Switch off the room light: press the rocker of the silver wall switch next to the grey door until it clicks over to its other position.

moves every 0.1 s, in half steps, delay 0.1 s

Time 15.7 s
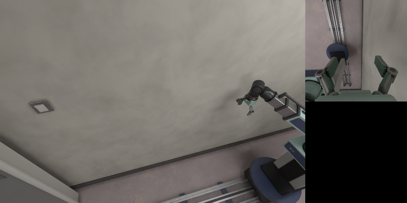C547 R666729437500600500475500597096e685682425

hold
B502500500
B506500500
B512500500
B519500500
B526500500
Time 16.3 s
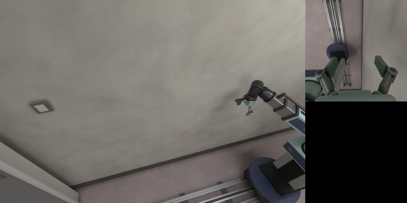C547 R662729436500600500475500597096e682682424

B532500500
B537500500
B542500500
B547499500
B552499500
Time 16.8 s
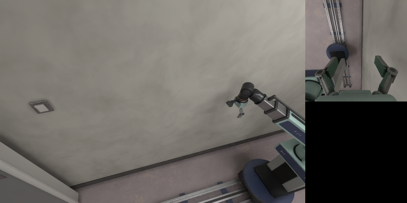C547 R644729432500600500475500597096e666682420

B557500500
B561500500
B565500500
B568500500
B570500500
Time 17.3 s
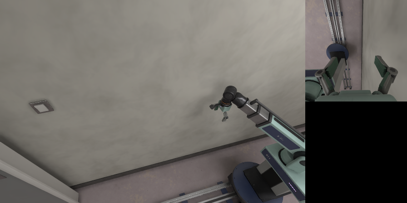C547 R613729424500600500475500597096e636682413

B572499500
B574499500
B575500501
B576500501
B576500500
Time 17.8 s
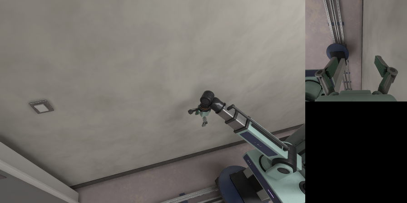C547 R576729414500600500475500597096e599682403

B575500500
B573499500
B572499500
B570500500
B568500500
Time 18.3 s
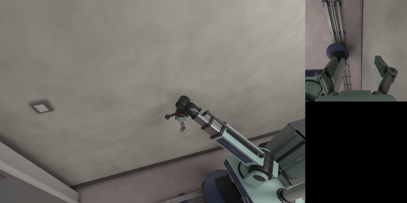C547 R538729405500600500475500597096e560682394

B564499500
B561500500
B557500500
B552499500
B547500500
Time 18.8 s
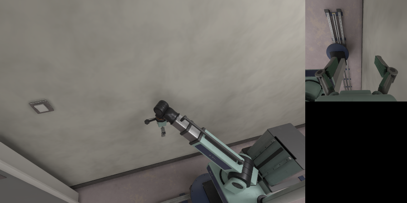C547 R506729397500600500475500597096e528682385

B542500500
B537499500
B531500500
B524501500
B518500500
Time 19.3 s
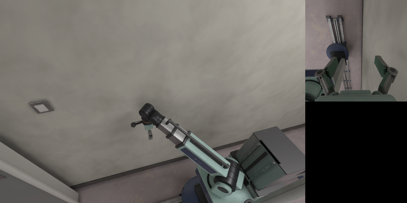C547 R486729392500600500475500597096e507682380

B512499500
B506500500
hold
hold
hold
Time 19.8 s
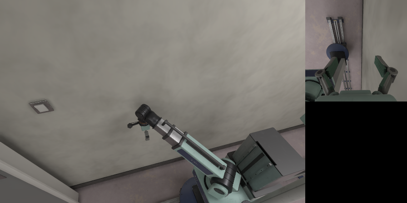C547 R483729391500600500475500597096e502682379

hold
R476486495509500501460
R450470490518498501460
R416450481529496503460
R395436477537496506460
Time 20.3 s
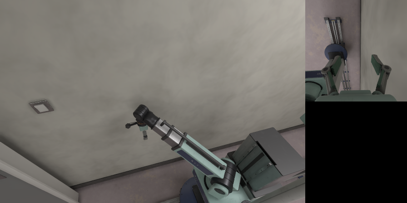C547 R478726390500600505475495597070e499681377

R380428472542498508460
R376424472544498508460
R375424470545498509466
R375424470543498510500
R375424470541500511500
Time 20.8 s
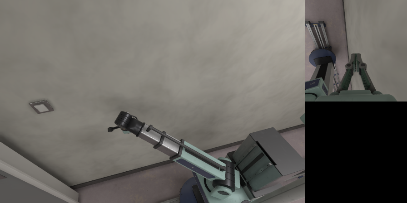C547 R454712385495594534474466590000e480670360

R373422471542500513500
R373422471542500513500
R373422471542500513500
R375422470542500513500
R373422471542500513500
